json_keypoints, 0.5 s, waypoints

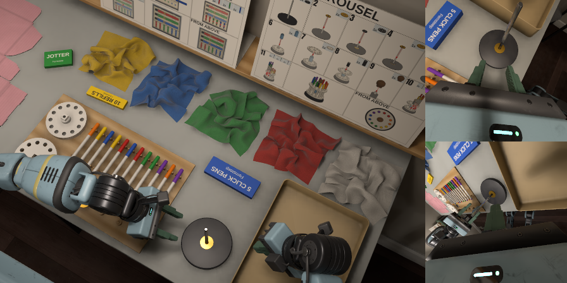R 625 -159 169, -10 51 -86, -11 -86 -50, 0. L 554 36 96, 28 -54 -79, -89 -46 0, 45. Base. Camera 406 -198 1163, 33 26 -91, 62 -79 0
{"right": {"points": [637.9, -220.0, 272.1, 626.5, -150.7, 174.3, 624.3, -167.9, 164.4]}, "left": {"points": [520.7, 100.9, 191.5, 525.3, 20.9, 96.4, 583.3, 50.8, 96.5]}, "base": [0.0, 0.0, 0.000]}

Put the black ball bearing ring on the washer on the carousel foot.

{"right": {"points": [638.0, -220.1, 272.0, 626.6, -150.7, 174.3, 624.4, -168.2, 164.2]}, "left": {"points": [545.5, 215.0, 197.8, 505.0, 145.3, 103.2, 569.8, 139.1, 102.4]}}
